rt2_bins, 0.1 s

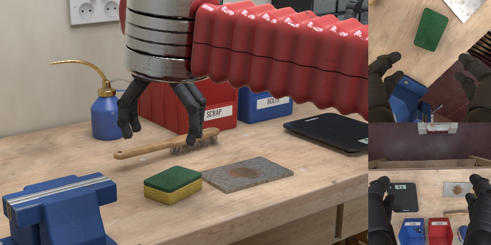R 481 -106 280, 0 0 -100, 0 100 0, 126, tips 18 -74 147, 18 74 147, -18 74 147, -18 -74 147. L 635 242 134, 0 0 -100, -80 -61 0, 94, tips 18 55 147, 18 -55 147, -18 -55 147, -18 55 147. Camera -183 748 459, 79 -53 -31, -56 -83 -1

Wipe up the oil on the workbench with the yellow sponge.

0 127 126 128 128 128 128 0 128 128 128 128 128 128 128 128 128 128 128 128 132 123 122 127 129 113 63 128 128 128 128 128 128 128 128 128 128 128 128
